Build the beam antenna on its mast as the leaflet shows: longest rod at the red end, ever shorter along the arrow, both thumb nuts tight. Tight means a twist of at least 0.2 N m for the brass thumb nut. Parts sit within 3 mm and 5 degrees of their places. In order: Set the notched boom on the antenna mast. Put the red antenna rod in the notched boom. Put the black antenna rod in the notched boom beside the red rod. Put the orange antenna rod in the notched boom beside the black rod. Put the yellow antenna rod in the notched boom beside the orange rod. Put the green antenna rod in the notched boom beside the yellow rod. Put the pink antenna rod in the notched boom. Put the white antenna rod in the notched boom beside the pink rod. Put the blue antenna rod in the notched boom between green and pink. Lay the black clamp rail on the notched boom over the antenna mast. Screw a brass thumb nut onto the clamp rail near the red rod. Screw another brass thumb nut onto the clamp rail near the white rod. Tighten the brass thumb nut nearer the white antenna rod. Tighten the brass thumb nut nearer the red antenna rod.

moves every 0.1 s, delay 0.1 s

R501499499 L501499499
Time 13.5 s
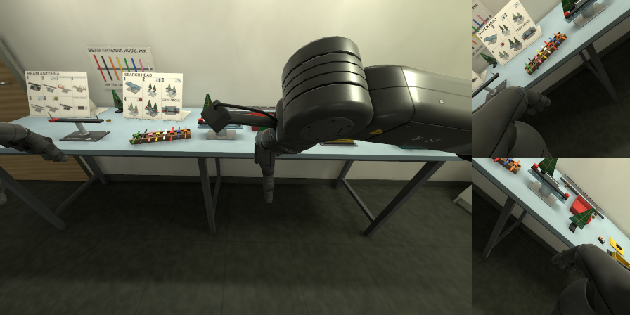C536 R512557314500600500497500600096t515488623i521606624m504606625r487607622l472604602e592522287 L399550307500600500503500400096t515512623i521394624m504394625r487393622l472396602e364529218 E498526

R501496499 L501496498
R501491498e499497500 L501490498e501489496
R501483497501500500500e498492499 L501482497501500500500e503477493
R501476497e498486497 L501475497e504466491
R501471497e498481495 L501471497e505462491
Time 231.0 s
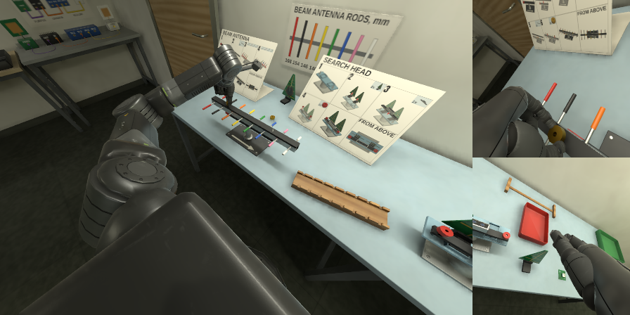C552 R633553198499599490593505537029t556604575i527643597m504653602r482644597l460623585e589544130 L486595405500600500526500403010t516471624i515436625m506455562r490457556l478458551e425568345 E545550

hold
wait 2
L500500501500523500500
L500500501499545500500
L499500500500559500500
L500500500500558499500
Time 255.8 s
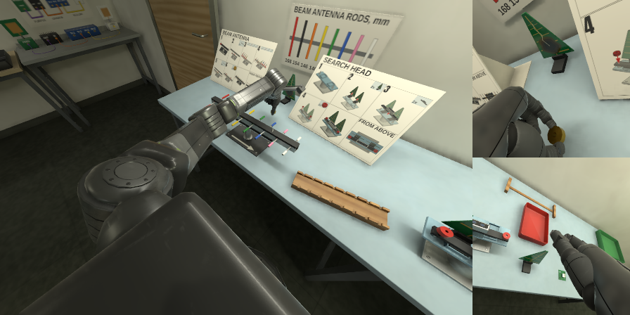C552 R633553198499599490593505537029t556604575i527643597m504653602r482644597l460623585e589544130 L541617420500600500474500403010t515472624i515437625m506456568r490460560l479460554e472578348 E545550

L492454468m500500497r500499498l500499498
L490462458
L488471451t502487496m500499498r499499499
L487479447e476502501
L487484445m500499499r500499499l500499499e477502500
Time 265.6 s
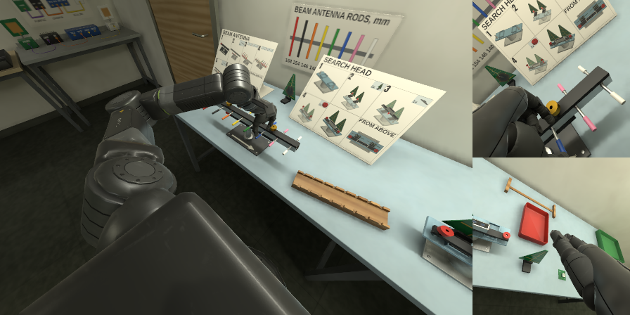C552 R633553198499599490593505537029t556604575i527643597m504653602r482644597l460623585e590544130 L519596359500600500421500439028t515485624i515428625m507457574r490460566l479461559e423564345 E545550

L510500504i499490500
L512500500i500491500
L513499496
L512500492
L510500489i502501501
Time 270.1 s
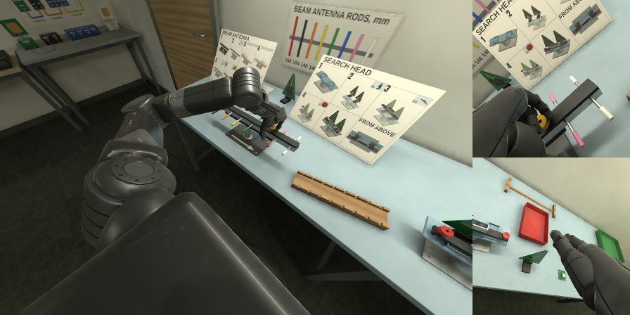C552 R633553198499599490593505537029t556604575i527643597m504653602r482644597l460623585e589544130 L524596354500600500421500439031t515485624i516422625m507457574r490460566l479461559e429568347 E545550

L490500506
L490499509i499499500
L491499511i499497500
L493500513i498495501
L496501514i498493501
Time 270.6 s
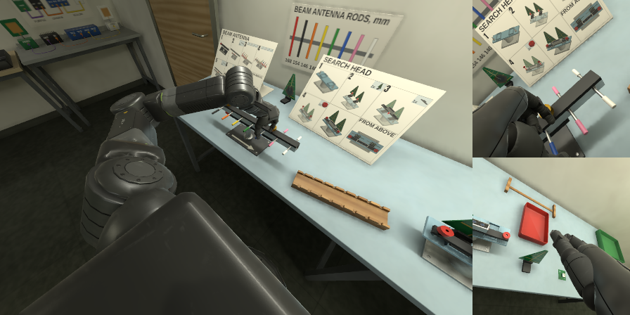C552 R633553198499599490593505537029t556604575i527643597m504653602r482644597l460623585e589544130 L520596356500600500420500439028t515485624i516428625m507457574r490460566l479461559e424566345 E545550

L500501513i498492501
L504501511i499491500
L507501508i499491500
L510501504i499490500
L512500500i500491500
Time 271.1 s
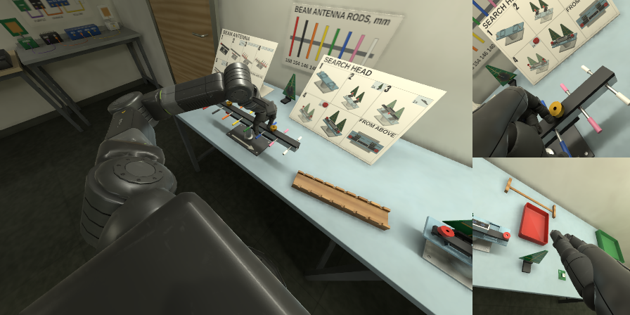C552 R633553198499599490593505537029t556604575i527643597m504653602r482644597l460623585e590544130 L520596361500600500421500439029t515485624i514425625m507457574r490460566l479461559e424566345 E545550

L513500496i500493500
L512500492i502496500
L511500489
L508499487i503503500
L505499486i503507501
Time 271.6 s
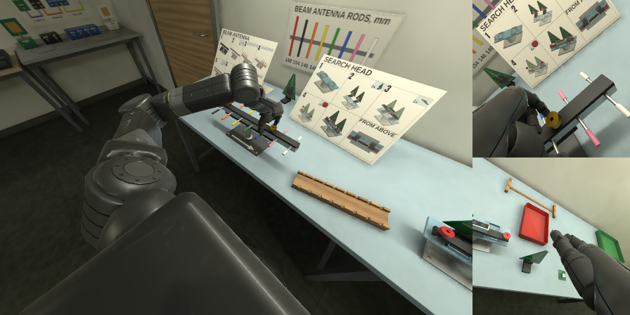C552 R633553198499599489593505537029t556604575i527643597m504653602r482644597l460623585e589544130 L524596359500600500421500439036t515485624i513412625m507457574r490460566l479461559e429568346 E545550

L501500487i502509501
L497500490i501511500
L494500494i500509500
L491500498i500508499
L490500501
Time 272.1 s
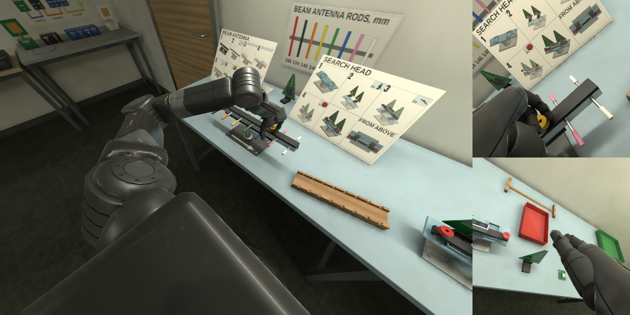C552 R633553198499599490593505537029t556604575i527643597m504653602r482644597l460623585e589544130 L524596354500600500421500439031t515485624i516422625m507457574r490460566l479461559e429569347 E545550

L490500505i499501500
L490499508
L494500507i499497500
Li498496500
Li498494500
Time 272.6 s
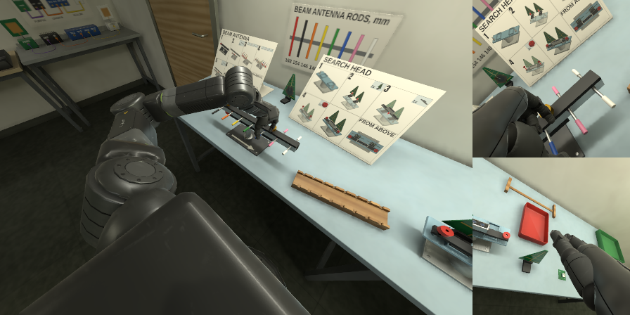C552 R633553198499599490593505537029t556604575i527643597m504653602r482644597l460623585e589544130 L520596355500600500420500439028t515485624i516427625m507457574r490460566l479461559e424566345 E545550

Li498493501
Li498492501
Li498491501
L500500505i499491500
L498500509i499490500
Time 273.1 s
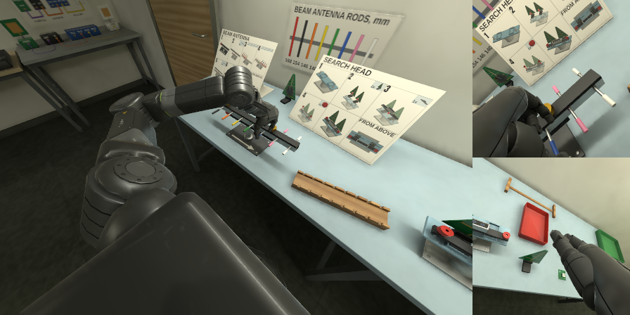C552 R633553198499599490593505537029t556604575i527643597m504653602r482644597l460623585e589544130 L520596356500600500420500439029t515485624i515426626m507457574r490460566l479461559e424566345 E545550

L497501513i499489500
L499501514i498488500
L502501513i498487500
L506500510i499487500
L510500506
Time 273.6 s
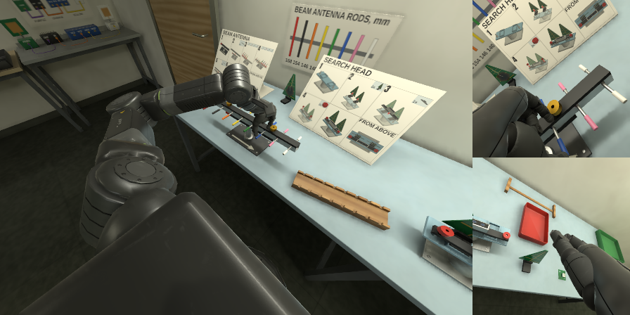C552 R633553198499599490593505537029t556604575i527643597m504653602r482644597l460623585e590544130 L519596360500600500421500439031t515485624i514422625m507457574r490460566l479461559e423565345 E545550

L512500502
L512500498i501499500
L510499495i501502500
L509499492i501505500
L507499490i501506500
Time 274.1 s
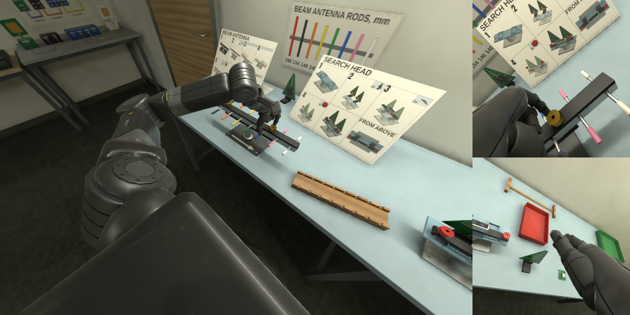C552 R633553198499599490593505537029t556604575i527643597m504653602r482644597l460623585e589544130 L523596360500600500421500439036t515485624i514412625m507457574r490460566l479461559e427568346 E545550

L505500488i502508500
L502500487i502510500
L498500489i502511500
L495500491i501512500e494495499
L492500495i500511500
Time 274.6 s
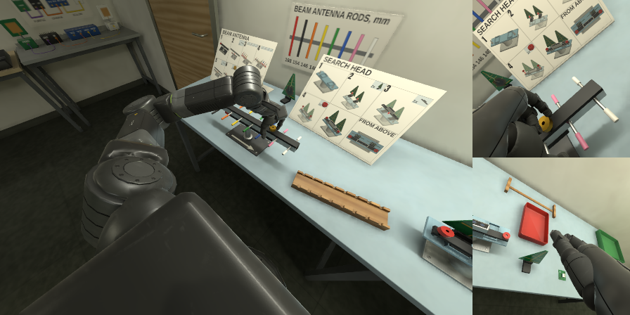C552 R633553198499599490593505537029t556604575i527643597m504653602r482644597l460623585e589544130 L525596355500600500421500439034t515485624i516416625m507457574r490460566l479461559e430569347 E545550

L490500500
L489500503i499498500
L489500507i499496500
L490500510i499495500
L491500514i498495500
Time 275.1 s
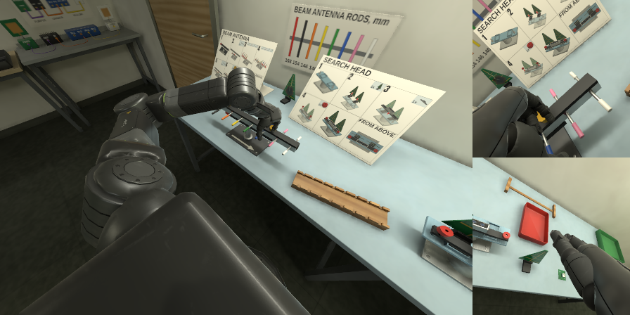C552 R633553198499599490593505537029t556604575i527643597m504653602r482644597l460623585e589544130 L521596354500600500420500440029t515485624i516426625m507457574r490460566l479461559e425566346 E545550

L494500515i498493500
L497500515
L502501513i498491500
L506501511i498490501
L509500506i499490501
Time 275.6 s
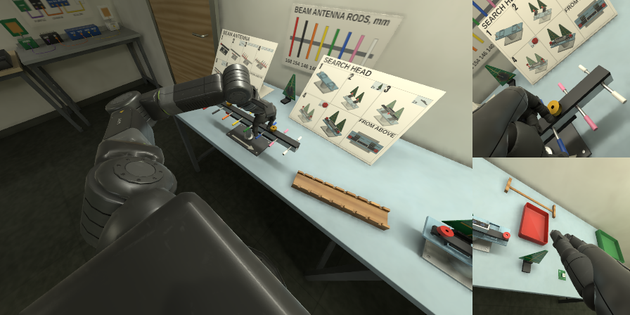C552 R633553198499599490593505537029t556604575i527643597m504653602r482644597l460623585e590544130 L519596360500600500421500439029t515485624i515425625m507457574r490460566l479461559e423565345 E545550

L511500502
L512500498
L512500494
L511500491i502500500
L510499488i503503500
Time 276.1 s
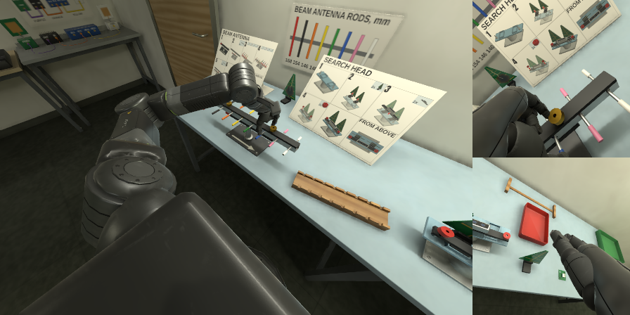C552 R633553198499599489593505537029t556604575i527643597m504653602r482644597l460623585e589544130 L523596360500600500421500439035t515485624i512414626m507457574r490460566l479461559e427567346 E545550

L507499486i504506500
L503499487i503509500
L498500489i502511500
L495500493i500509500
L492500496i500508499
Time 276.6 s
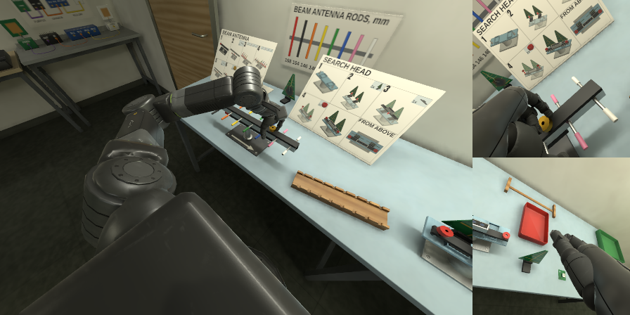C552 R633553198499599490593505537029t556604575i527643597m504653602r482644597l460623585e589544130 L525596355500600500421500439033t515485624i516417625m507457574r490460566l479461559e429569347 E545550

L491500500i499503500
L490500503i499500500
L490500507
L489500511i498500500
L490500515i498499500
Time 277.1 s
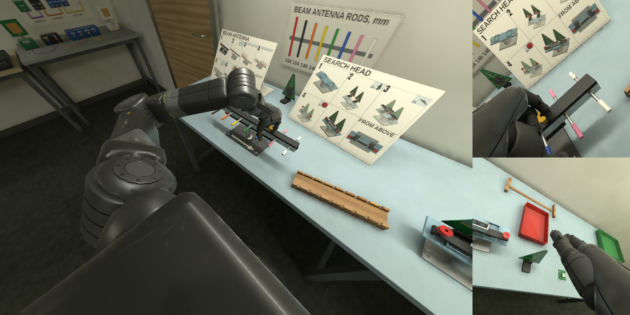C552 R633553198499599490593505537029t556604575i527643597m504653602r482644597l460623585e589544130 L522596354500600500420500440030t515485624i518423625m507457574r490460566l479461559e425567346 E545550

L491500518i496498500
L494500519i495496500
L500501514i496493500
L506501510i497493500
L509500505
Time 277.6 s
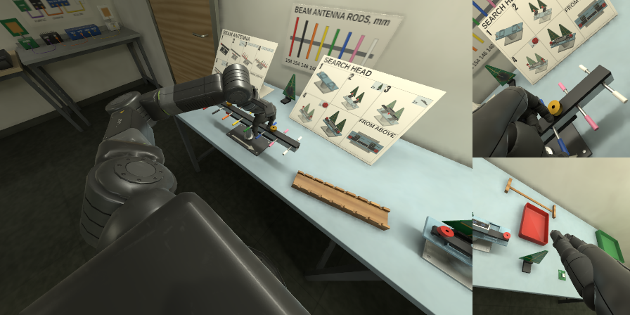C552 R633553198499599490593505537029t556604575i527643597m504653602r482644597l460623585e590544130 L519596360500600500420500439030t515485624i514424625m507457574r490460566l479461559e423565344 E545550

L510499501i500496500
L509499499
hold
hold
Li501494500
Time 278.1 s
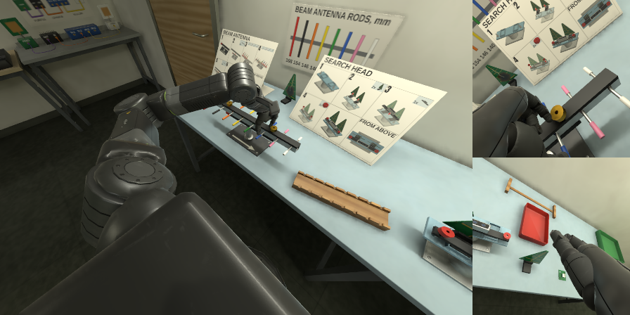C552 R633553198499599490593505537029t556604575i527643597m504653602r482644597l460623585e590544130 L522596361499600500421500438030t515485624i513423625m507457574r490460566l479461559e427567345 E545550

hold
L507499498
L514496500i502492500
L522492502
L524486502i502490501
L519483500i502492501
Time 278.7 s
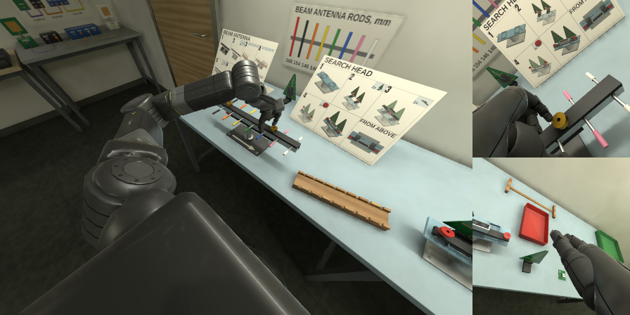C552 R633552198499599490593505537029t556604575i527643597m504653602r482644597l460623585e590544130 L526594362500600500421500439032t515485624i515419625m507457574r490460566l479461559e430568346 E545550

L508487501i500502500
L501493501i500505500
Li499505500
hold
hold
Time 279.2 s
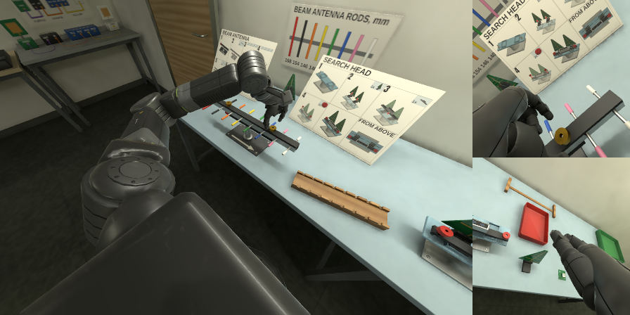C552 R633553198499599490593505537029t556604575i527643597m504653602r482644597l460623585e589544130 L528590362500600500421500439032t515485624i515420625m507457574r490460566l479461559e435569349 E545550

hold
L501500501
hold
hold
L500499501
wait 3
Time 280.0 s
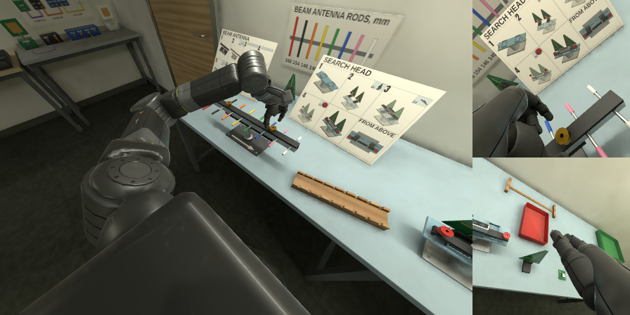C552 R633553198499599490593505537029t556604575i527643597m504653602r482644597l460623585e589544130 L528590362500600500421500439032t515485624i515421625m507457574r490460566l479461559e435569349 E545550

Lt500501500i500499500
Lt500506501i502492501m499499511
Lt500516501i505483501m498485535
Lt500522499i507478499m499463546
Lt500520498i506486499m501443536
Li504490498m502454516
Li502496499m501472502
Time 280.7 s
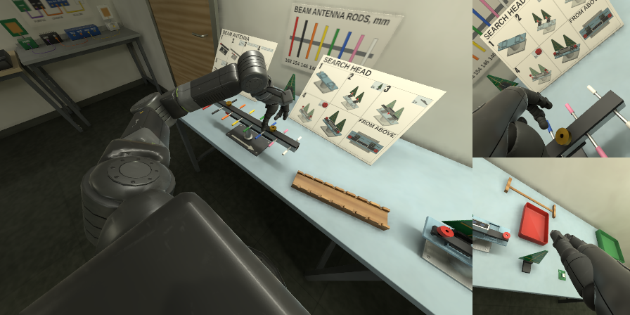C552 R633553198499599490593505537029t556604575i527643597m504653602r482644597l460623585e589544130 L528590362500600500421500439083t515508624i522398625m505421623r490460566l479461559e435569349 E545550

hold
hold
hold
L500500501500487500500t500489502i500506501m500506500
L500500501500473500500t500484502i500511501m500511500
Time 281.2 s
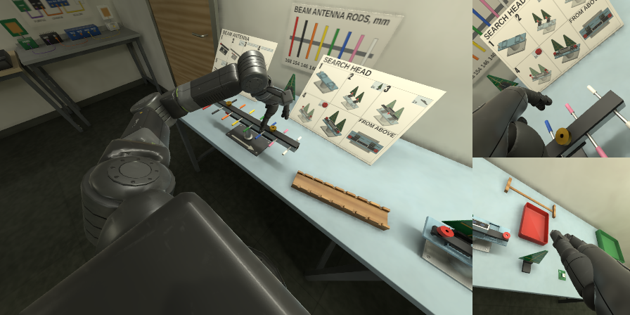C552 R633553198499599490593505537029t556604575i527643597m504653602r482644597l460623585e589544130 L528590362500600500421500439096t515512623i524394624m506394625r490460566l479461559e435569349 E545550

L501500500500464500500t500485501i500512500m500512500
L501500500500465500500t500489500i500511500m500512500
L501505500500476500500t500490500i500512500m500512500
L500510501t500487500i500512500m500512500
L499515501t500489500i500512500m500512500
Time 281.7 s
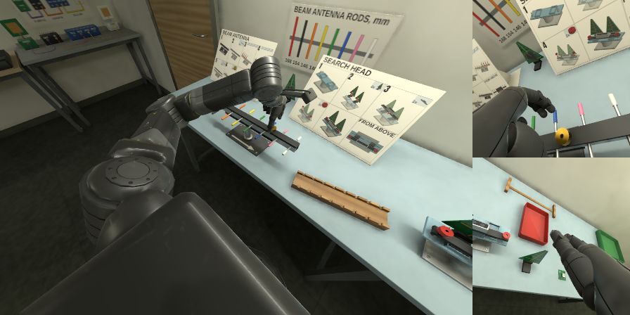C552 R633553198499599490593505537029t556604575i527643597m504653602r482644597l460623585e589544130 L529591362500600500456500410065t515492625i523413626m506411625r490460566l479461559e444572350 E545550

L499514501t500501500i501500500m500501500
L500510501t500490499i500505500m500505499r500500499l500500499
L500504501t500500499i500503500m500503500r500500501l501500500
Lt500497500i500505500m500505500r500500501e499497501
Lt500496500i500503500m500502500r500500501
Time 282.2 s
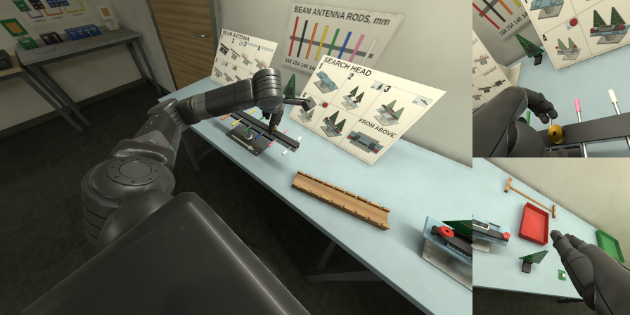C552 R633553198499599490593505537029t556604575i527643597m504653602r482644597l460623585e589544130 L529596362500600500458500409042t515480624i524424626m506422625r490460565l479461559e444574349 E545550

Lt501481496i499509498m500508498r500500497l500499498
Lt500497500i500502500m500502500r500500499l499500500
L500500500500505500500t500506501i500498501r500500501l500500501
L500500501500514500500t499512502i501495501
L500500501500516500500t500506500i500498500r500500501
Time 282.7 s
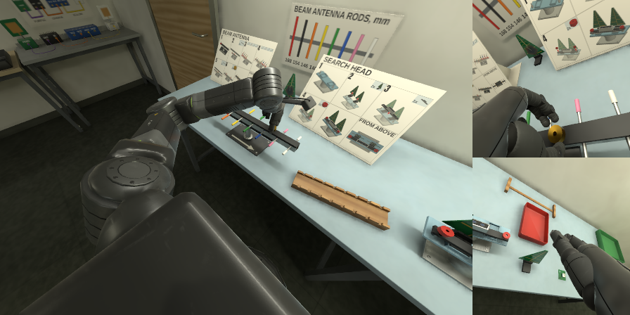C552 R633553198499599490593505537029t556604575i527643597m504653602r482644597l460623585e589544130 L529596362500600500457500410032t515475624i524428625m506427625r490460565l478461559e443572350 E545550

L499500501500510500500t500502500
hold
hold
hold
Lt500494500i500505500m500505500
hold
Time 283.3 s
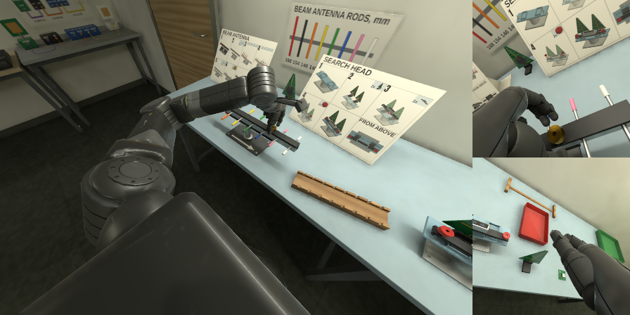C552 R633553198499599490593505537029t556604575i527643597m504653602r482644597l460623585e589544130 L529596362500600500444500417039t515481625i524426625m506426625r490460566l479461560e440572349 E545550

Lt500495500i500505500m500505500
Lt500495500i500505500m500505500
Lt500496500i500505500m500505500
Lt500495500i500505500m500505500
Lt500495500i500505500m500505500
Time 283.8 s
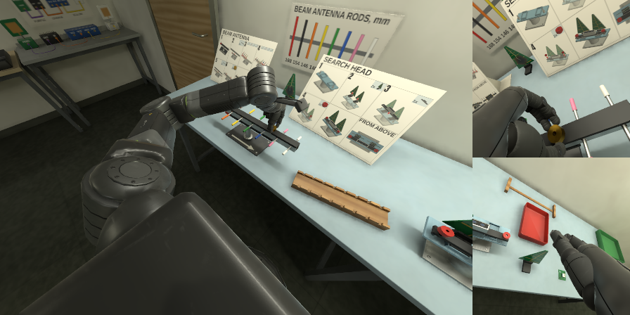C552 R633553198499599490593505537029t556604575i527643597m504653602r482644597l460623585e589544130 L529596362500600500444500417022t515472625i524435626m506435625r490460566l479461560e440572349 E545550

Lt500495500i500501500m501500500
Lt501485495i499508497m500507497r500500498l500500499
Lt503470487i498515494m499514493r500500497l500500497
Lt505460479i497522491m499521489r500500497
Lt504464482i497519492m499519491r500500497l501500497
L500499501500504500500t502470487i497516494m498516493r500500497
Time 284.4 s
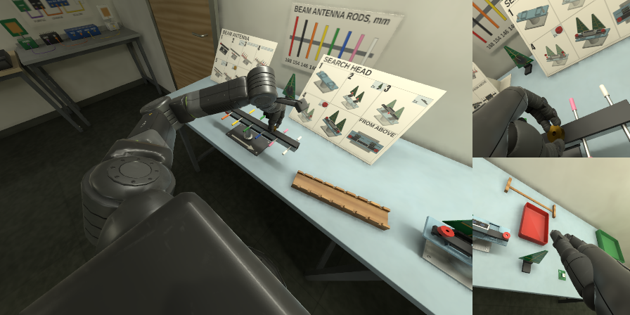C552 R633553198499599490593505537029t556604575i527643597m504653602r482644597l460623585e589544130 L529596362500600500444500417016t517468624i525438625m507437625r490460564l479461557e440572349 E545550

L500499500499511500500t501466484i495518493m497518491r500500497l501499498
L500499501499517500500t502463481i496520492m499520490r500500497l500499498
L499499501500519500500t501467484i497518493m499517492l500500498
L500499500500520499500t500463481i497520492m497519491r500499497l500500498
L500499499500520499500t499461480i495521492l500499498
